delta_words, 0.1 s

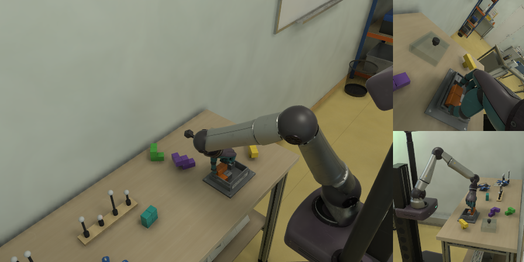R 87 943 951, 0 100 -1, 67 0 74, 33, tips 15 13 125, 15 77 125, 6 45 63, -10 43 56, -22 42 51. Base. Camera 1008, 0 63 78, 100 1 0

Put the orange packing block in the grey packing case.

R left 1 down 1 close 14t500502500i500498500m500500500r500500500l501499500
